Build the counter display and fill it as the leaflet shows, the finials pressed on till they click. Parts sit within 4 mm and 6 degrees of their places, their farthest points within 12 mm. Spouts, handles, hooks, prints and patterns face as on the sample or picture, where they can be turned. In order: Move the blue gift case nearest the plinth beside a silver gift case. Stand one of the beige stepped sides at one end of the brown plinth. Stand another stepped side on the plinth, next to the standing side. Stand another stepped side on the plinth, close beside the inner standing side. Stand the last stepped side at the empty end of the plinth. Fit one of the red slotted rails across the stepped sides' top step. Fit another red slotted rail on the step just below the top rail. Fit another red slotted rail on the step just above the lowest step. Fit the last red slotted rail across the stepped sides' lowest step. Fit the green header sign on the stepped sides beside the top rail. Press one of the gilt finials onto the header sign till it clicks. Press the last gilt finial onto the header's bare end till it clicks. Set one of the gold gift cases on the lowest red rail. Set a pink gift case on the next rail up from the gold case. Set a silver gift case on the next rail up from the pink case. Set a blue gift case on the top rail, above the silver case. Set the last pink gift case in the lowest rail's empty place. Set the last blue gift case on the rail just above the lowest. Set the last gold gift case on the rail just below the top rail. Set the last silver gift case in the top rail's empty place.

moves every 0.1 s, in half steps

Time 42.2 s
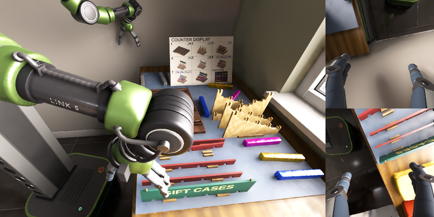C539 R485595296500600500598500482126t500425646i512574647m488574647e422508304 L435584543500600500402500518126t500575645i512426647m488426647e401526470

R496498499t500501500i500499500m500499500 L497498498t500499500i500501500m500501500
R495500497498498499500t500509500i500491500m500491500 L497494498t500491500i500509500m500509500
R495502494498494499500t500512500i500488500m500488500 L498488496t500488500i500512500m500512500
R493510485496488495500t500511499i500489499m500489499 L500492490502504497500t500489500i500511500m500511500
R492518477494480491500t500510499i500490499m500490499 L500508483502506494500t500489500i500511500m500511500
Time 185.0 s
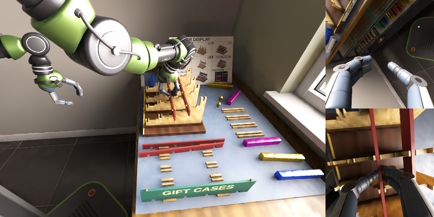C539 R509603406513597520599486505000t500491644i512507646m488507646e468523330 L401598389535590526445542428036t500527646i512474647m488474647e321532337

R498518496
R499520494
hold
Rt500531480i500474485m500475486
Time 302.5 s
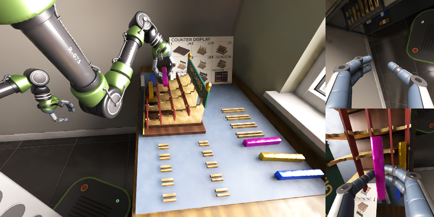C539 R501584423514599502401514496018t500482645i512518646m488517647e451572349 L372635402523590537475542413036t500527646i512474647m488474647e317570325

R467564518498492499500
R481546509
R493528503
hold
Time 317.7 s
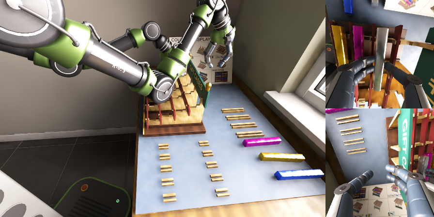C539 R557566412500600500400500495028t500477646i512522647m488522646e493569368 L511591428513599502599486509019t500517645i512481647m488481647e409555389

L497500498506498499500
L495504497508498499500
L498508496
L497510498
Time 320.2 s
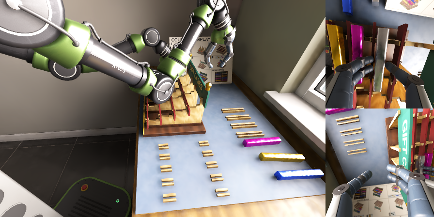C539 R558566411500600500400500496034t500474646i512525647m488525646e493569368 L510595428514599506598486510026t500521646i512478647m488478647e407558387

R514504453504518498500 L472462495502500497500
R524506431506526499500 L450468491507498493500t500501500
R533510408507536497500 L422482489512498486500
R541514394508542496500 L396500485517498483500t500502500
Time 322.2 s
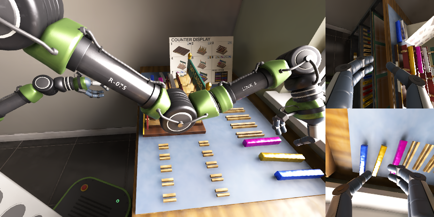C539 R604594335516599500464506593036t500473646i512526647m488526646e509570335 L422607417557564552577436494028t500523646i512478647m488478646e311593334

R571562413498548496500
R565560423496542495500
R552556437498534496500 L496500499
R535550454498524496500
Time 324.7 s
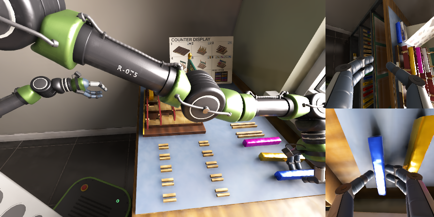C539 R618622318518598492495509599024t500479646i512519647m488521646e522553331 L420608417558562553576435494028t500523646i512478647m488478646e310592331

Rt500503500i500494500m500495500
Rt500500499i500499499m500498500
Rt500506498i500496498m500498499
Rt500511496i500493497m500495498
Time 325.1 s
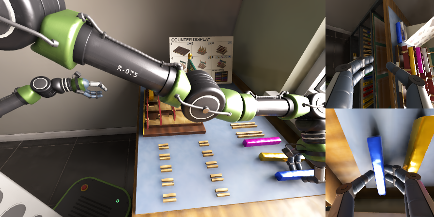C539 R618622318518598492495509599021t500480646i512518647m488518647e522553331 L420608417558562553576435494028t500523646i512478647m488478646e310592331

Rt500513496i500490497m500493498
Rm500492497
R496486499
R496474502
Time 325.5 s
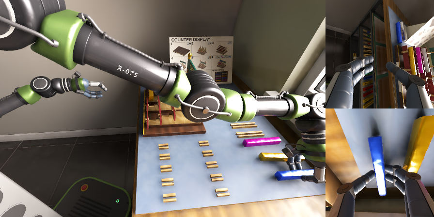C539 R618622318518598492495509599018t500482645i512518647m488518646e522554331 L420608417558562553576435494028t500523646i512478647m488478646e310592331

R487454511501494498500
R478438524500486497500
R461428541498474496500
R448418559498464496500
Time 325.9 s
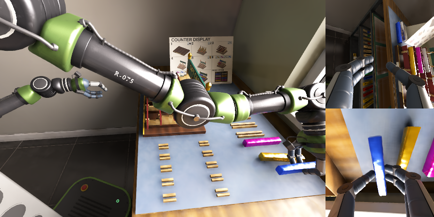C539 R615613321519598493489509599018t500482645i512518647m488518646e517561332 L420608417558562553576435494028t500523646i512478647m488478646e310592331

R436416572498456496500
R432412582496452495500
R429412587496452495500
R427412588496450495500
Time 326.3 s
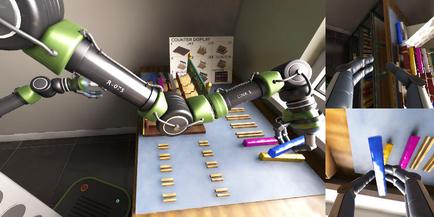C539 R605600334523597497464512593018t500482645i512518647m488518646e505573335 L420608417558562553576435494028t500523646i512478647m488478646e310592331

R427414593496450495500
R427416595496450495500
R428418598496452495500
R426422600498452496500
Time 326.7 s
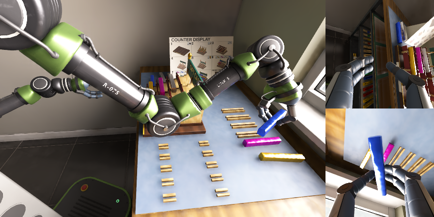C539 R594586349527596501441515579018t500482645i512518647m488518646e497579340 L420608417558562553576435494028t500523646i512478647m488478646e310592331

R427426603498454496500
R427428603496456495500
R424430603496456495500
R421434604496458495500
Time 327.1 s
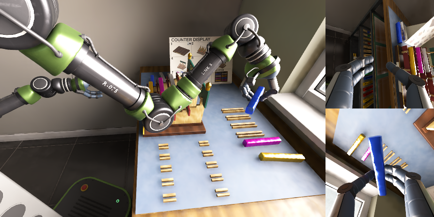C539 R582575366528596506423519561018t500482645i512518647m488518646e493580346 L420608417558562553576435494028t500523646i512478647m488478646e310592331

R416438605496458495500
R411444604497460493500
R406448600497462493500
R402454597497462493500
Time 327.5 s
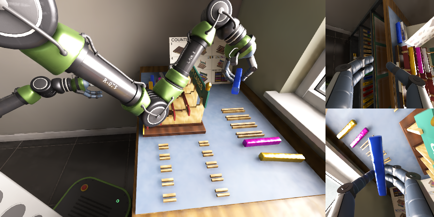C539 R568566383530595511412523542018t500482645i512518647m488518646e488581353 L420608417558562553576435494028t500523646i512478647m488478646e310592332

R397460593497464493500
R392466590497464493500
R384476587497466493500
R379484583497468493500
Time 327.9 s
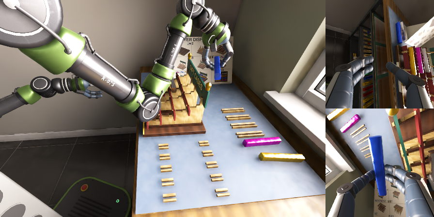C539 R551560399531594515407527523018t500482645i512518647m488518646e481582359 L420608417558562553576435494028t500523646i512478647m488478646e310592332

R377496579497468493500t500509497i500489496
R378508578497470493500
R387526579497472490500
R402546580497474490500
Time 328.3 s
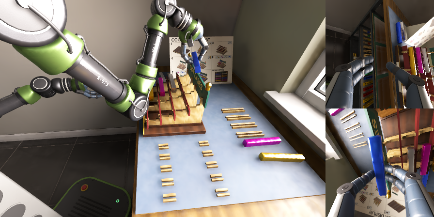C539 R532561412533593519405532506018t500482645i512518647m488518646e469586362 L420608417558562553576435494028t500523646i512478647m488478646e310592332

R429570582497476490500
R458588580495480489500
R483596569496484492500
R496592554497490493500
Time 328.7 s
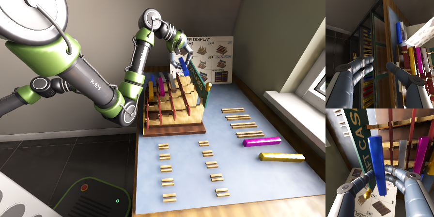C539 R523572423535591520407537495018t500482645i512518647m488518646e460590358 L420608417558562553576435494028t500523646i512478647m488478646e310592332

R502574531
R501554516500496497500
R500532503
hold
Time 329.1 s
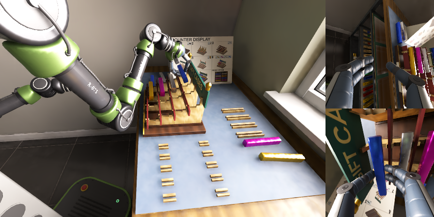C539 R523584429537591521408539491018t500482645i512518647m488518646e457592354 L420608417558562553576435494028t500523646i512478647m488478646e310592332

hold
hold
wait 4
R501496498
hold
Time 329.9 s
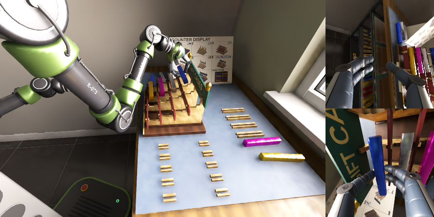C539 R523585429537591521408539491018t500482645i512518647m488518646e457593354 L420608417558562553576435494028t500523646i512478647m488478646e310592332

hold
hold
hold
R498500499501502498500
R500504500503506500500
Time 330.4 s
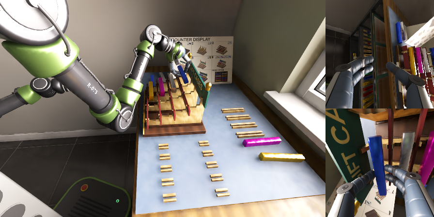C539 R523585429537591521408539492018t500482645i512518647m488518646e457592354 L420608417558562553576435494028t500523646i512478647m488478646e310592332

R500510500
R500512500
R500514500500502500500
R500514500
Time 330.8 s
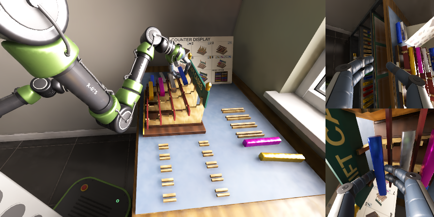C539 R524587429537590521408539494018t500482645i512518647m488518646e456593353 L420608417558562553576435494028t500523646i512478647m488478646e310592332

R498514499
R498512499
R500512497
R500512497
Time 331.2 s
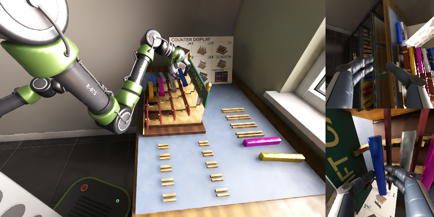C539 R524589430537590520408539494018t500482645i512518647m488518646e456593352 L420608417558562553576435494028t500523646i512478647m488478646e310592332

R500514497
R498514499
R498498499
hold
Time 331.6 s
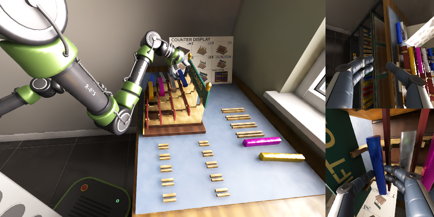C539 R524590430537590520408539494018t500481645i512516646m488517646e456593352 L420608417558562553576435494028t500523646i512478647m488478646e310592332

Ri500492498
hold
hold
hold
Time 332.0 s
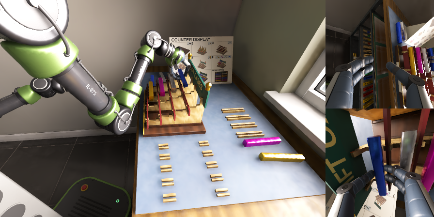C539 R524590430537591520408539494019t500481645i512517647m488517646e456593352 L420608417558562553576435494028t500523646i512478647m488478646e310592332

Rt500509497i500492497
Rt500504499i500496499m500497499
Rt500499500i500501500m500501500
Rt500498500i500502500m500502500
Rt500497500i500503500m500503500
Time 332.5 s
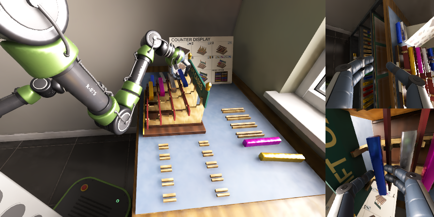C539 R524590430537590520408539494021t500480646i512517647m488518646e456593352 L420608417558562553576435494028t500523646i512478647m488478646e310592332

Ri500503500
Ri500503500
Ri500503501
Ri500504501
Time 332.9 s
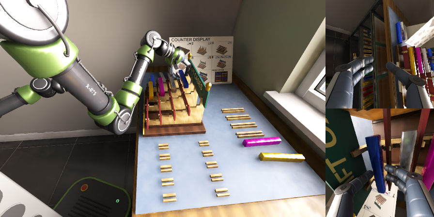C539 R524590430537590520408539494025t500477646i512519646m488521646e456593352 L420608417558562553576435494028t500523646i512478647m488478646e310592332

R497492498
R492482494
R489464487502504501500i500504501m500499500
R489444477500508503500i500501500m500500501
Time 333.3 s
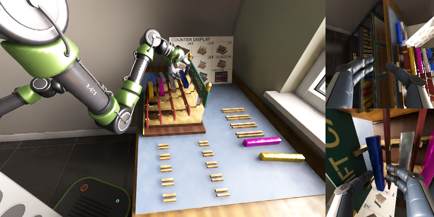C539 R523588429537591520408539495027t500477646i512522647m488521646e456593352 L420608417558562553576435494028t500523646i512478647m488478646e310592332

R495422462503514507500
R504406446503522510500m500501500
R522402432505530513500
R538406419506538516500t500499500m500502500
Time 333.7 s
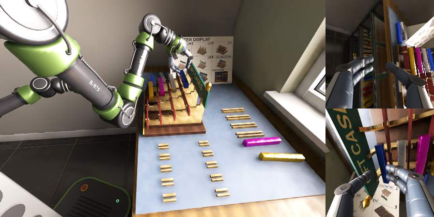C539 R523574422535592518406535505027t500477646i512522647m488521646e460590358 L420608417558562553576435494028t500523646i512478647m488478646e310592332

R559420410507540517500t500496500i500504500m500505500
R577436405507542517500
R591456403507540517500
R598474400508540516500
